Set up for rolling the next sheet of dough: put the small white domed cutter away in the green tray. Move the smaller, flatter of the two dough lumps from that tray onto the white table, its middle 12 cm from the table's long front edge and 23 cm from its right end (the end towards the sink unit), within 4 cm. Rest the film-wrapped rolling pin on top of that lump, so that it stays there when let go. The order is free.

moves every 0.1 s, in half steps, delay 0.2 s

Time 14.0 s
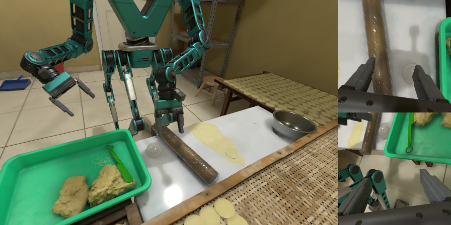C533 R422583383571568484446538425094e394540464 L508597362515589456405500467074e538529446

L527500505501474498500
L519500503500482500500
hold
hold
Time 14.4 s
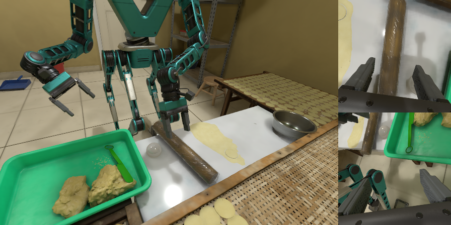C533 R422583383571568484446538425094e394540464 L516597363526589463418500443074e537530446

hold
L505520498
L509540496
L508554493
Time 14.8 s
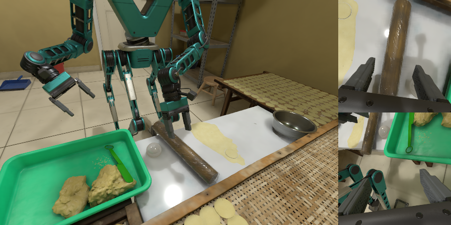C533 R422583383571568484446538425094e394540464 L517597363527589463420499440074e537530446

L506556492
L505548496
L502536496
L502528496
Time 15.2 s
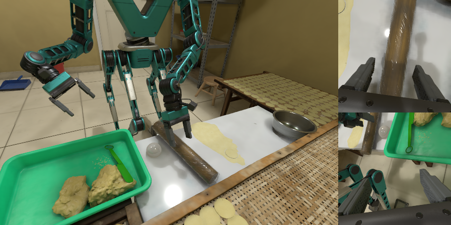C533 R422583383571568483446538425094e394540464 L519606362527589464420500440074e531529444

L502522496
L501512498
hold
hold
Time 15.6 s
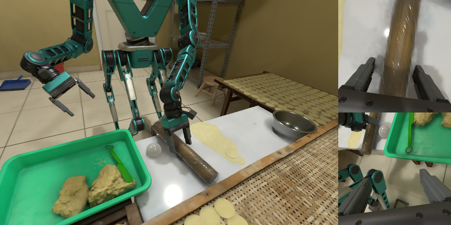C533 R422583383571568484446538425094e394540464 L520615361527589463420499440074e525528442

R519502494498496504480 L500500500500500500460
R539506486495490509500 L500498500500500500460
R559510481494486512500 L500480500500500500460
R573512476492484516500 L502460501500500500460
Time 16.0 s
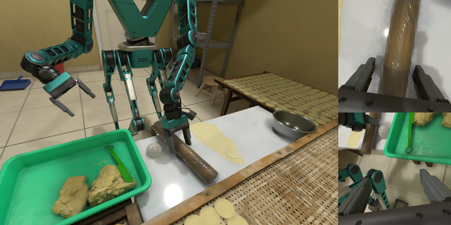C533 R423583382571569484447537424094e394541464 L520615361527589463420499440074e525528441

R583512473491482518500 L509444505500500500460
R587512470490480520500 L520434510501500498460
R589512471489478521500 L538446522501500498460
R589514471490478520500 L555468533502500501464
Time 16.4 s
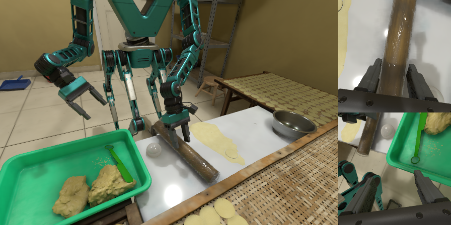C533 R439586377564576488453527416074e398544457 L520607361527589463420499440044e532529444

R589514471491480518500 L567488541
R589514471491482518500 L569496540
R590516469489482517500 L569500542
R588520469490484515500 L567502541
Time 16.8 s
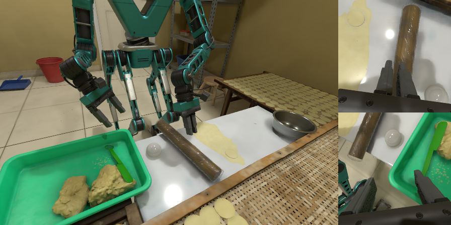C533 R458589371554584492464514408074e406547445 L531599368527589464420500440009e547530452

R584522471493486514500 L568502539
R581520474494488512500 L564500537
R570518477495490509500 L552500531
R552516482497492505500 L536502523
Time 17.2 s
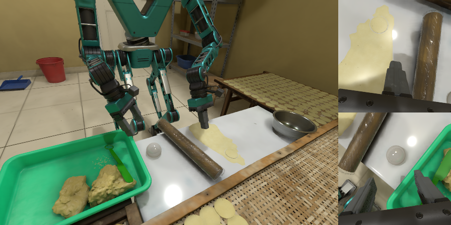C533 R478594364544589492475504403074e418548433 L546599377527589464420500440000e558530462

R530508490498496504500 L519500512
L507500504
R500500500
hold
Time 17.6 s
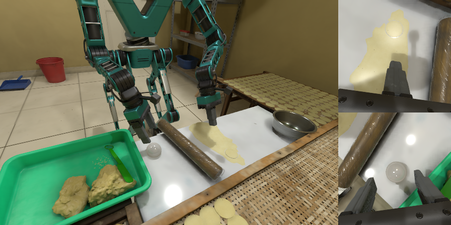C533 R489597360540592493481500402074e427546426 L554599382527589464420500440000e564528468

hold
hold
R505520498500498500500 L500500500500498500540
R513540496500494500500 L500500500500500500540
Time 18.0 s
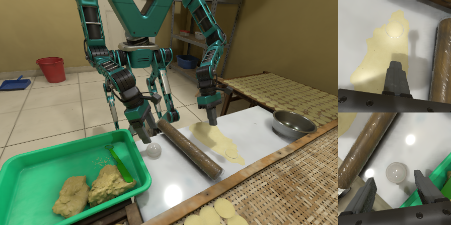C533 R490597360540592492481500402074e427546426 L554599382527589464420500440000e564528468

R515556497 L500500500500500500540
R510566498498498499500 L500500500500500500540
R505560498498498499500 L500500500500500500540
R504544497 L500500500500500500540
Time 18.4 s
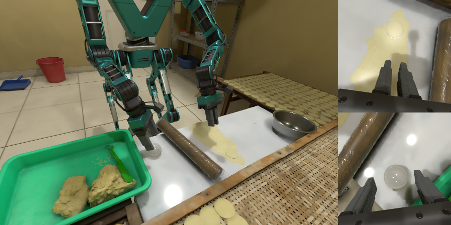C533 R492607360540592494484500401074e429545424 L554599382527589464420500440021e564528468

R502534501 L500500500500500500540
R500526500
R500514500
hold
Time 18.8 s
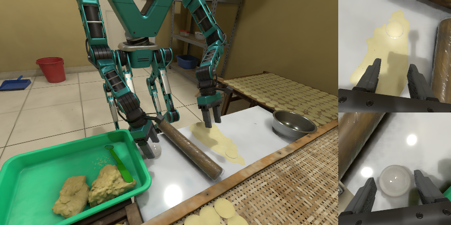C533 R493616359540591493485500401074e431545422 L554599382527589464420500440052e564528468

hold
hold
R500500500500500500476
hold
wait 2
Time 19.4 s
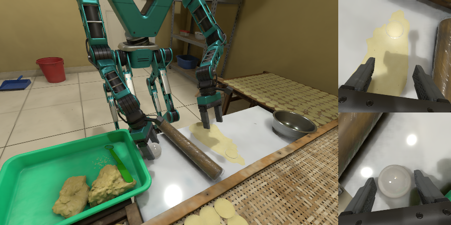C533 R493617359540591493485500401074e432544421 L554599382527589464420500440074e564528468

hold
hold
hold
hold
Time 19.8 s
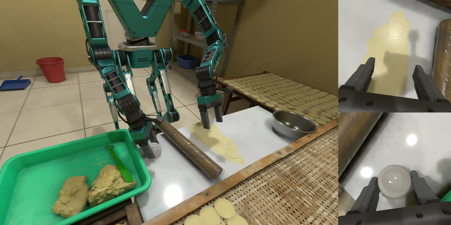C533 R493617359540591493485500401060e432544421 L554599382527589464420500440074e564528468

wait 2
R500488500
R500466500
R500440500e485504508
R498416499e483504507
R483408494502506501500e480504508
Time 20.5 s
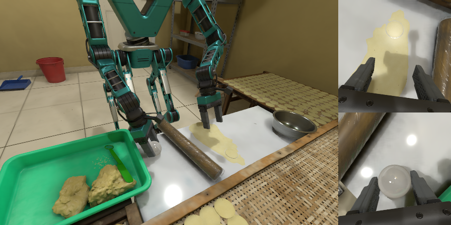C533 R493614359540591493485500401060e431545422 L554599382527589464420500440074e564528468

R456416484502514501500
R428440474500522500500
R406474468500528500500
R396496462502530501500 L489500495
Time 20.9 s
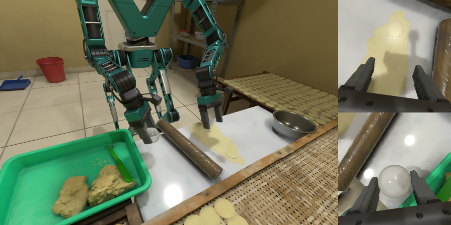C533 R488595358540591491479500402060e426546424 L554599382527589464420500440074e564528468

R394504462502532501500 L471498487
R393504463500534500500 L453496478
R391504462498534499500e459500506 L440496472
R394504462500532500500e459498501 L430496469
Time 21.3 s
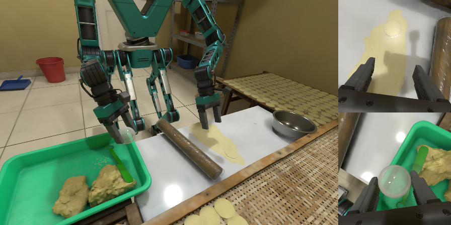C533 R467592350537591483458500409060e418547427 L551599381527589464420500440074e562529466

R394504462500532500500e467496499 L429496468
R393504463499532502500e471496496 L430496469
R393504463499532502500e472494493 L430496469
R397514465500532500500e476494490 L438496473
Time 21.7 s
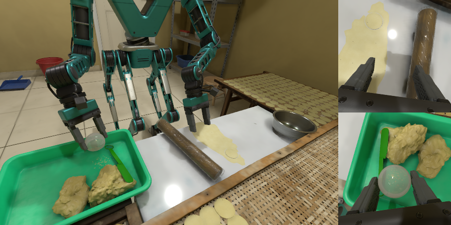C533 R443593342532591474437500422060e410547428 L537598374527589464420500440074e553531458

R400528467500530500500 L449496476
R422550473499524502500 L467498485
R452572484499514502500 L485500495
R480576494500506500500
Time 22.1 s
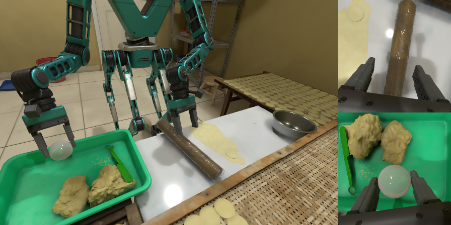C533 R420596334525591468420501440060e404545425 L524597368527589464420500440074e543531451

R496562498
R502548501499500502500
R502534501
R502522501
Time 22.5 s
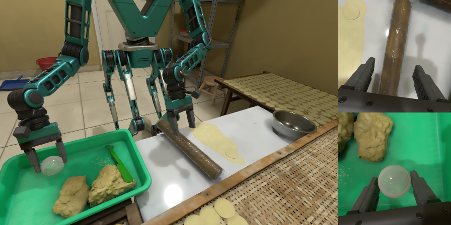C533 R413609332523591466416501445060e405545422 L522597367527589464420500440074e542531450

R500510500
R500502500
hold
hold
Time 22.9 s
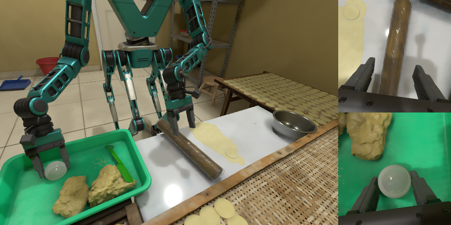C533 R414616332522591466416500445060e406544421 L522597367527589464420500440074e542531450

R500500500500500500534
hold
hold
hold
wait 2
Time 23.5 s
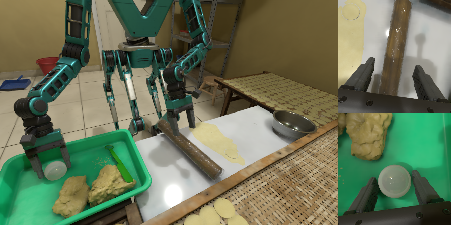C533 R414616332522591466416500445070e406544421 L522597367527589464420500440074e542531450

hold
hold
R500490500 L501510498
R499470502 L505530496500502500500
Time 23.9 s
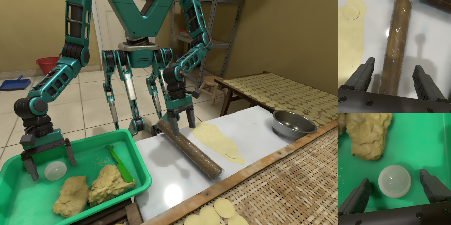C533 R414616332522591466416500445094e406544421 L522597367527589464420500440074e542531450

R499450502 L505546494
R502432501e486500515 L504554493
R516426490500502500500e494500504 L504552493
R539436473498506499500e515498483 L503542495
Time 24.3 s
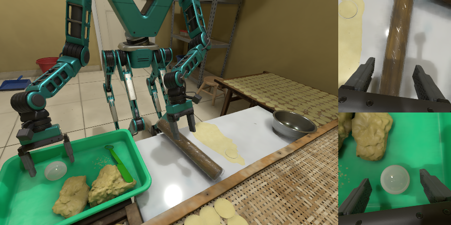C533 R413610332522591466416500445094e405545423 L523603366527589464419500441074e539531449

R559456458497508496500 L502532496
R568478450497508496500 L502526496
R567492451498508499500 L503520499
R557496459498508499500
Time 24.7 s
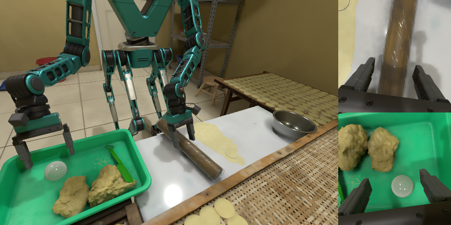C533 R421596327522591464414500448094e408544420 L523612365527589464419500441074e533531446

R538496474
R517498489498502499500 L500500500
hold
hold
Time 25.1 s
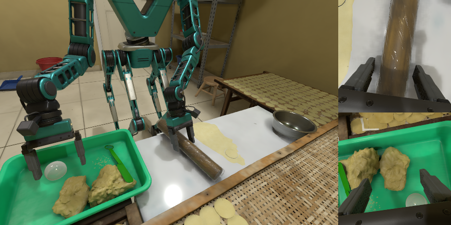C533 R432595319520590462412500453094e417543413 L523615365526589464419500441074e531531446

L500500500500500500460
R500500500 L500500500500500500460
L500500500500500500460
hold
L500500500500500500460
